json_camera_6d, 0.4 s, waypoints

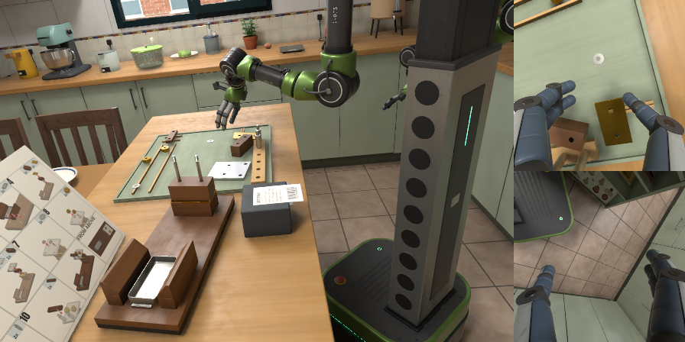R 553 -207 1373, -14 66 74, -57 -66 48, 126, tips 0 -75 146, 12 74 147, -12 74 147. L -108 -175 1298, -29 85 45, 37 -33 87, 68, tips 0 43 145, 12 -42 147, -12 -42 146. Base. Camera 1386, -11 -87 -47
{"right": {"position": [0.553, -0.207, 1.373], "rotation": [-0.808, 0.358, -0.468, -0.572, -0.665, 0.480], "gripper": 0.126, "thumb": [0.000, -0.075, 0.146], "index": [0.012, 0.074, 0.147], "middle": [-0.012, 0.074, 0.147]}, "left": {"position": [-0.108, -0.175, 1.298], "rotation": [-0.883, -0.415, 0.220, 0.372, -0.332, 0.867], "gripper": 0.068, "thumb": [0.000, 0.043, 0.145], "index": [0.012, -0.042, 0.147], "middle": [-0.012, -0.042, 0.146]}, "base": [0.000, 0.000, 0.000]}

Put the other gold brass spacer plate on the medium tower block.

{"right": {"position": [0.553, -0.207, 1.373], "rotation": [-0.808, 0.358, -0.468, -0.573, -0.665, 0.480], "gripper": 0.126, "thumb": [0.000, -0.075, 0.146], "index": [0.012, 0.074, 0.147], "middle": [-0.012, 0.074, 0.147]}, "left": {"position": [-0.072, -0.170, 1.307], "rotation": [-0.999, 0.014, -0.045, -0.047, -0.477, 0.877], "gripper": 0.068, "thumb": [0.000, 0.043, 0.145], "index": [0.012, -0.042, 0.146], "middle": [-0.012, -0.042, 0.146]}, "base": [0.000, 0.000, 0.000]}
